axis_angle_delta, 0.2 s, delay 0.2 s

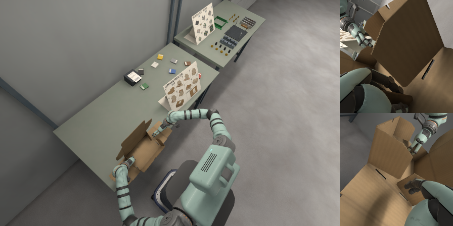R 465 -205 810, 14 0 -99, 22 98 3, 81, tips 13 -31 88, 18 110 90, 3 111 91. L 486 116 797, 30 -3 -95, 1 100 -3, 0, tips 14 -33 104, 20 -43 101, 3 -44 97. Base. Camera 203 233 2045, 22 -44 -87, -78 -61 11

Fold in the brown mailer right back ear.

right position: 0.5 3.5 6.1; rotation: -0.04 0.45 0.89 4.5; thumb: 0.0 -0.1 0.0; index: 0.0 0.0 0.0; middle: 0.0 0.0 0.0
left position: 0.0 0.1 -0.7; rotation: -0.16 0.92 0.35 0.3; thumb: 0.5 -2.6 -1.4; index: -0.4 1.1 -0.6; middle: 0.1 1.1 -0.7
base: 0.0 0.0 0.0
